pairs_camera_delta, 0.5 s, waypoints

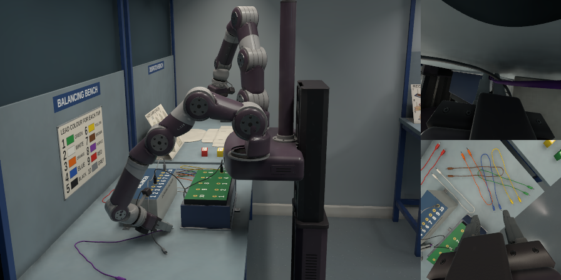R 16 -128 2030, -17 90 39, 67 -19 72, 50. L -153 307 1586, 65 39 65, -64 -17 75, 10. Base. Camera 696, -2 -97 -24

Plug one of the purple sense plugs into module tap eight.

R: position x=-1 y=+0 z=+0 rotation rx=+0.0 ry=+0.0 rz=-0.1 | L: position x=-11 y=-133 z=-31 rotation rx=-19.0 ry=-19.6 rz=-16.1 grip=-10 | base forward=+0 left=+0 turn_left=+0.0
